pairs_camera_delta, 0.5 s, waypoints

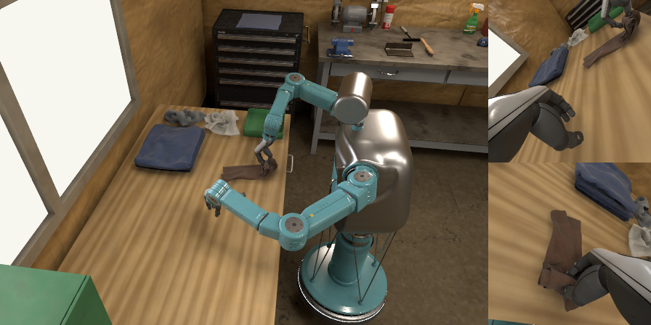R 112 8 1712, 39 83 39, -77 6 64, 3, tips 14 39 123, 21 56 124, 4 58 124. L -116 186 1458, 0 77 64, 44 58 -69, 31, tips 15 -24 124, 21 -70 125, 4 -70 125. Base. Camera 1979, 1 -77 -64

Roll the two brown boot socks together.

R: position x=-19 y=-3 z=+9 rotation rx=-7.2 ry=+4.5 rz=-13.3 grip=-3 thumb thumb_x=+6 thumb_y=+35 thumb_z=-19 index index_x=-2 index_y=-22 index_z=-11 middle middle_x=+0 middle_y=-11 middle_z=-5 | L: position x=+0 y=+0 z=+0 grip=+1 thumb thumb_x=+0 thumb_y=+0 thumb_z=+0 middle middle_x=+0 middle_y=+1 middle_z=+0 | base forward=+0 left=+0 turn_left=+0.0
